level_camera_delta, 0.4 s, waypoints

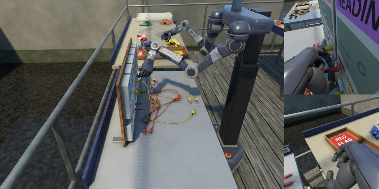R 182 564 1839, -50 79 -36, -61 -3 79, 14, tips 17 27 106, 17 68 108, 6 43 74, -10 41 66, -21 39 60. L -41 622 1232, -52 85 -4, -2 4 100, 0, tips 17 -37 105, 22 -60 108, 6 -45 63, -10 -44 56, -22 -42 51. Base. Camera 809, -2 53 85, 100 3 0

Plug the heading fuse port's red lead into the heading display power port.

R499501501500500500499t500500500i500501501m500500500r500500500l500500500 L497499503499501501500t503485491i500516491m500500500r500500500l500500500 B500500500
